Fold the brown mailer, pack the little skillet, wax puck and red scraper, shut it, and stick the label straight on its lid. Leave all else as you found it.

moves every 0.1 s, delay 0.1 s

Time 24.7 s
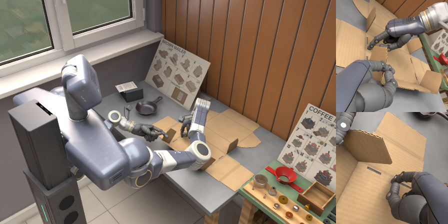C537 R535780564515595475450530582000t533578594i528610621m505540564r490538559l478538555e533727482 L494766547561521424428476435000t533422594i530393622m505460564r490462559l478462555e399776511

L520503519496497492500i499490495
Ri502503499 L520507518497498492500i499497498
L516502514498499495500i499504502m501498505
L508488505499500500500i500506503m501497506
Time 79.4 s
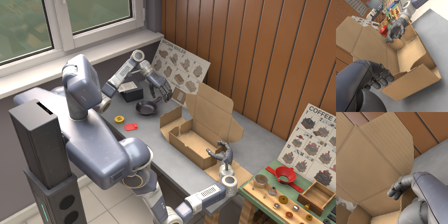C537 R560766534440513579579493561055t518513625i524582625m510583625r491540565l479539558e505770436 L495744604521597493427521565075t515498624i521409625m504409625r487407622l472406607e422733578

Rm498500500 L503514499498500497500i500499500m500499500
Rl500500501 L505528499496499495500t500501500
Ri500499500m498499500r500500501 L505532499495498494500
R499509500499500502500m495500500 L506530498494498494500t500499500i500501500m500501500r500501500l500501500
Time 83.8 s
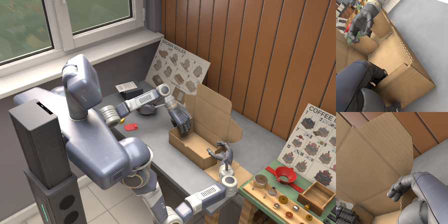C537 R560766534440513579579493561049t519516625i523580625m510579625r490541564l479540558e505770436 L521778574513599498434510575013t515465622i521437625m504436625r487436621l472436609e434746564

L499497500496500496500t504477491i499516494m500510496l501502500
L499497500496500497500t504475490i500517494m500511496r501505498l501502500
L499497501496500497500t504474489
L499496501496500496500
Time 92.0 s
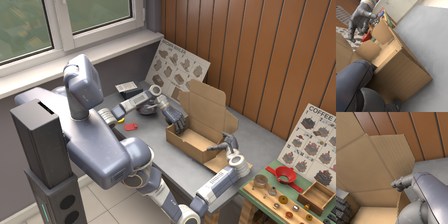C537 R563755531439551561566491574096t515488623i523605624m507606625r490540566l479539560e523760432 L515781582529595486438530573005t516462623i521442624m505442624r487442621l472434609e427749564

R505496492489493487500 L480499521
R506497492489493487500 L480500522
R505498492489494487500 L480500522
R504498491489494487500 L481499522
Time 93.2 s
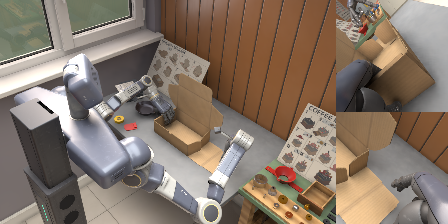C537 R570759514476597507538503592096t515488623i523605624m507606625r490540566l479539560e538742427 L502779597521597490436521573013t516466623i521438624m504438624r487437622l472430609e424743571

R499512481489493487500 L499458499505500505500t499512501r500491500l500495500
R499513480488493487500e500496490 L499450499506500505500
R498513480488494487500e499497488 L500452497506499506500
R498514480489494488500e498499489 L507464485505495508500i500499500m500499500
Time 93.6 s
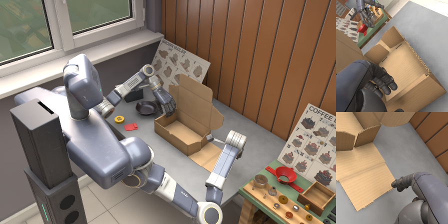C537 R571765505497599487531513594096t515488623i523605624m507606625r490540566l479539560e537741421 L501759597512599499434509574034t515478624i521429625m504429625r487428622l472425609e426737574

R498513481490494489500 L514479472505491510500e509494500
R499508488494496493500 L518492465504489511500
L519502464504488511500t500500501
L517518468503489509500
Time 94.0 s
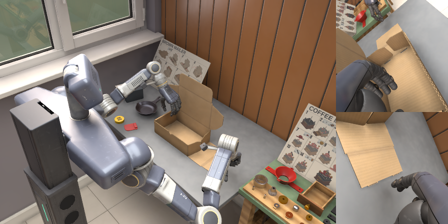C537 R571769499508597478527519595096t515488623i523605624m507606625r490540566l479539560e536741418 L508755583495600507423492563035t515478624i521428625m504428625r487428622l472425609e431736573

L512532476502492506500
L506542487501496503500
L501546496
L498543500
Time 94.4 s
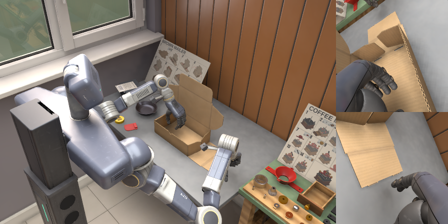C537 R571769499508597478526519595096t515488623i523605624m507606625r490540566l479539560e536741418 L512772577488599508419486557035t515478625i521428625m504428625r487428622l472425609e431744567

L498536500
L499525500
L499514500
L498509500
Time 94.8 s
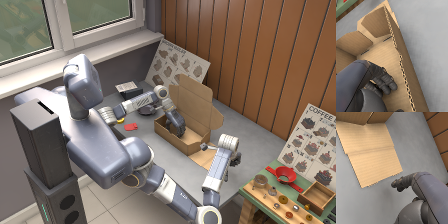C537 R571768499508597478527519595096t515488623i523605624m507606625r490540566l479539560e536741418 L512783577490599508419487557033t515478625i521430625m504429625r487428622l472425609e429748564

hold
Li500497501
Li500496502m499497501
Li499495502
hold
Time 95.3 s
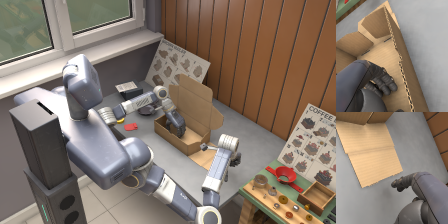C537 R571769499508597478527519595096t515488623i523605624m507606625r490540566l479539560e536741418 L512783576490599507419488557033t515478625i521431625m504429625r487428622l472425609e429748564

R499498500 L497508502i499494502m500497501
Li500493502m500497501
Lm500497501
Li500492501
Li500492501
Li500491501
Rt505502501i500503499m500501500
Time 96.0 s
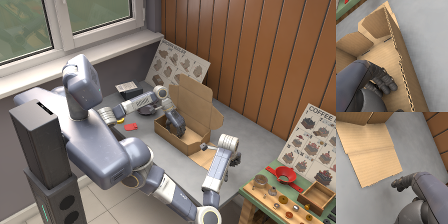C537 R571768499508597478527519595096t515488623i523605624m507606625r490540566l479539560e536741418 L512783577490599507419488557034t515478625i521430625m504428625r487428622l472425609e429748564

Rt534524502i501512494m500508499r500499505l500500501 Li499491501m500498501
Rt557554489i502527484m499520496r498509534l500500514 Li499490502
Rt551580468i503532477m498537484r493551553l493522540 Li499490501
Rt514587454i502524480m498535480r493595530l481565536
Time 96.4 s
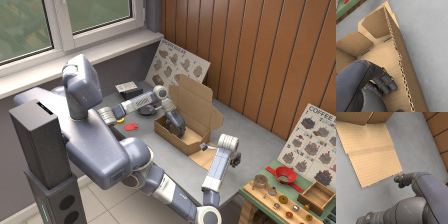C537 R571768499508597478527519595076t573539613i525630611m506629620r488551604l479540579e536741418 L512783577490599507419488557034t515478625i521430625m504427625r487428622l472425609e429748564

Rt486563463i501510490m499519487r495587500l479576512 Li499489501
Ri500505495m499509492r499548482l488558486
Rt486509497i501501498m500502498l497522486
Rt493498505i502498502m500478515r501493505l501505495 Li499489502
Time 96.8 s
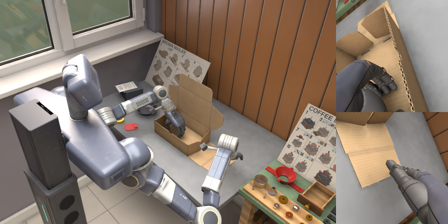C537 R571768499508597478527519595030t560601576i526639602m504651605r483638604l459619590e536741418 L512783577490599507419488557035t515478625i521430625m504427625r487428622l472425609e429748564

Rt492489513i503487511m500420517r503446517l503479512
Rt485483516i503482513m501395477r506406490l512435508 Li499488502m500499502
R500500501t479484512i501481512m501422441r506416449l517422475 Lm500500501
Rt483489505i500486507m501471446r504457443l513447452
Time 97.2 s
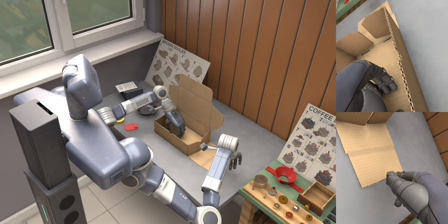C537 R571768499508597478527519595000t542585593i529617619m505542589r489543595l470553595e536741419 L512782577490599507419488557035t515478625i521430625m504427626r487428622l472425609e429748564

Ri500493502r501493468 Li499487501
Ri500495501m500500494l503500487
Rt499498500i500502498m500500498r500501495l501501496
R501503502498500498500t499499500r500501495 Lm500501501
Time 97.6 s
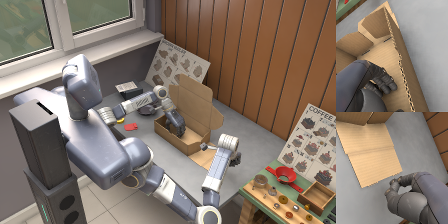C537 R571768499508597478527519595000t533579595i528605625m505540564r490537562l478537557e536741419 L512782577490599507419488557035t515478625i521429625m504427625r487428622l472425609e429748564

R502511505494499494500t500499500i501505497r500501497
R503516506492498492500t500499500i501504497r500501499 Li500486502
R504517507492498492500i501504497 Li500486501
R504517507492498492500i500504497
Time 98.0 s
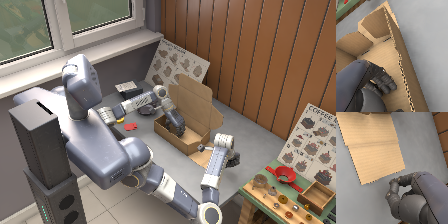C537 R573774501519593469527526593000t533578595i528606624m505540564r490538559l478538555e538741422 L512782577491599507419488557035t515478625i521429626m504428626r487428622l472425609e429748564

R504517507491498492500i500504497 Lm500501500
R501513507493498494500i500504497 Li500486501
R495507508i501504497
R494505506503500503500i501505497
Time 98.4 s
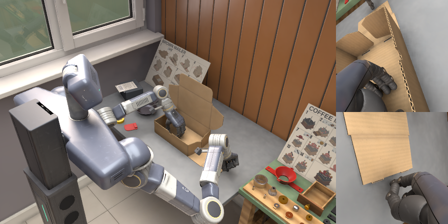C537 R574779504527588461527532591000t533578595i526605625m505540564r490538559l478538555e539741426 L512782577491599507419488557035t515478625i521428625m504428626r487428622l472425609e429748564

R498506502508500509500i503506496
R502507497511500512500i504506495e491509487
R502508496512499513500i504507495e490509486
R503508496513499513500i504505495
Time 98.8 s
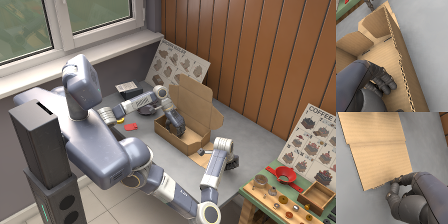C537 R574781504513596476523521595000t533578595i527608622m505540564r490538559l478538555e535744422 L512782577490599507419488557035t515478625i521428625m504428626r487428622l472425609e429748564

R502507497513500513500
R501506498513500513500i504504497 Li500488502
R501505499513499513500i504506497
R500503499513499513500i504507497
